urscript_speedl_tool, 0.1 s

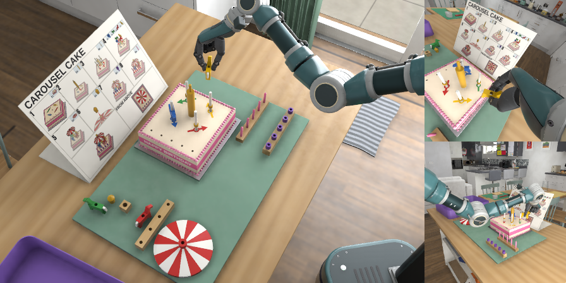R -11 963 930, -7 93 -36, -98 1 22, 9, tips 15 34 124, 24 57 126, 7 59 125, -10 42 56, -22 42 51. Base. Camera 1143, 0 82 57, 100 0 0

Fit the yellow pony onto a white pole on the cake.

speedl(in_tool([0.160, -0.016, -0.020, 0.23, 0.02, -0.61]), a=5)
rq_move(255)
set_thumb([0.000, 0.000, 0.000])
set_index([0.000, 0.000, 0.000])
set_middle([0.000, 0.000, 0.000])
set_ring([0.000, 0.000, 0.000])
set_little([0.000, 0.000, 0.000])
set_base([0.000, 0.000, 0.00])
